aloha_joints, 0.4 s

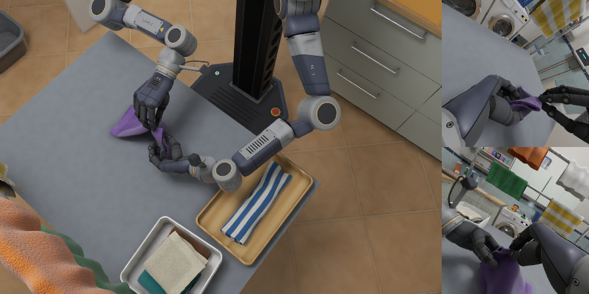R joints 8 59 -80 103 -6 -84 81, 529 78 159, 51 18 -84, 85 3 53, 0, tips 15 39 125, 21 52 126, 5 51 127, -13 47 121, -28 49 109. L joints 49 58 -80 64 127 -63 16, 541 99 97, -40 -90 -18, -87 32 36, 30, tips 15 -24 125, 21 -69 125, 4 -69 125, -12 -70 121, -28 -69 109. Torso joints 543. Base. Camera 766 494 1099, -30 -23 -93, -61 79 0
[0.854, 1.017, -1.399, 1.120, 2.209, -1.101, 0.275, 0.32, 0.015, -0.024, 0.125, 0.021, -0.069, 0.125, 0.004, -0.069, 0.125, -0.012, -0.070, 0.121, -0.028, -0.069, 0.109, 0.148, 1.034, -1.403, 1.790, -0.103, -1.462, 1.406, 0.00, 0.015, 0.039, 0.125, 0.021, 0.052, 0.126, 0.005, 0.051, 0.127, -0.013, 0.047, 0.121, -0.028, 0.049, 0.109, 0.543, 0.000, 0.000, 0.000]

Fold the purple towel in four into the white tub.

[0.854, 1.017, -1.399, 1.120, 2.209, -1.101, 0.274, 0.15, 0.015, -0.032, 0.125, 0.021, -0.061, 0.125, 0.004, -0.060, 0.125, -0.012, -0.064, 0.121, -0.028, -0.060, 0.109, 0.148, 1.034, -1.403, 1.790, -0.104, -1.462, 1.406, 0.00, 0.020, 0.075, 0.106, 0.019, 0.032, 0.116, 0.005, 0.038, 0.119, -0.013, 0.048, 0.121, -0.027, 0.049, 0.109, 0.543, 0.000, 0.000, 0.000]
